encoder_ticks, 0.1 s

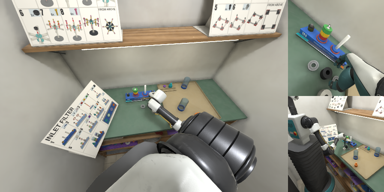R joints -10 29 109 5 -67 41, 395 -403 57, 0 0 -100, 88 -47 0, 51, tips 15 14 124, 24 80 126, 6 79 125, -10 41 66, -22 39 59. Torso joints 442. Base. Head -38 50. Camera 52 -51 720, 50 -39 -77, -62 -79 0
1930,2374,3285,2102,1286,2512,51,15,14,124,24,80,126,6,79,125,-10,41,66,-22,39,59,442,0,0,2048,1615,2617

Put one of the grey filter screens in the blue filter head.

1866,2486,3305,2166,1328,2584,51,15,14,124,24,80,126,6,80,125,-10,40,66,-21,39,59,442,0,0,2048,1615,2617
